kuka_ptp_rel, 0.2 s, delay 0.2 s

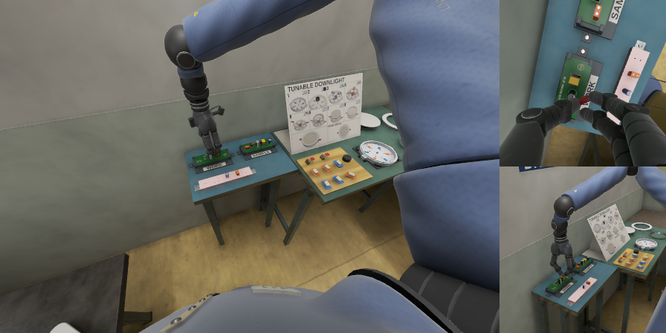R joints 119 12 -114 108 -65 24 -22, 668 74 95, -3 -1 -100, -90 -44 3, 5, tips 0 -16 176, 15 19 179, -15 6 176. Torso joints 541. Camera 135 -14 555, 66 -9 -74, -14 -99 0

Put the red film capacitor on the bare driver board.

PTP_REL {A1 -2.28, A2 -1.38, A3 1.13, A4 -2.69, A5 -1.60, A6 -1.21, A7 12.81}
GRIP(0.0)
